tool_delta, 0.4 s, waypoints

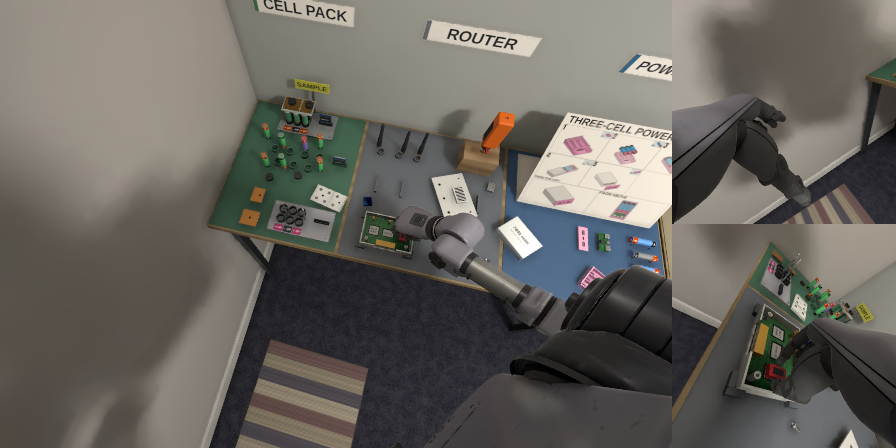R 195 878 311, 4 99 14, -87 -3 49, 10, tips 15 29 124, 22 63 125, 5 45 62, -12 43 56, -28 40 51. L -243 692 -223, 1 96 30, 92 11 -37, 96, tips 15 12 123, 26 -105 124, 5 -106 125, -16 -106 122, -40 -102 103. Base. Camera 909, 0 93 36, 100 0 0

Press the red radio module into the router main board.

R495493484525496490502t500499500i500501500m500499507r500497507l500498505 L500500500 B500500500
